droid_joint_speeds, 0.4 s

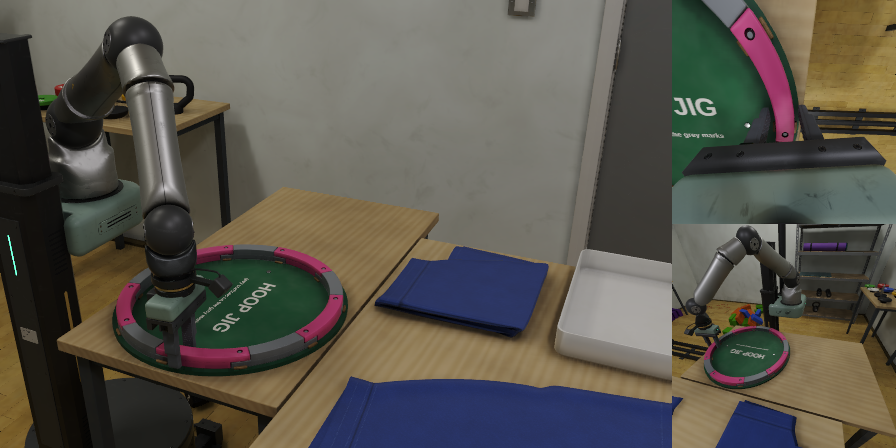R joints 112 53 -18 86 21 45 -55, -287 -494 19, 0 0 -100, -99 -12 0, 40. Torso joints 492. Camera -1066 -1135 685, 83 38 -41, 42 -91 0

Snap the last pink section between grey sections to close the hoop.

[-0.03, -0.16, -0.05, 0.00, -0.05, 0.16, 0.03, 0.64, 0.000]
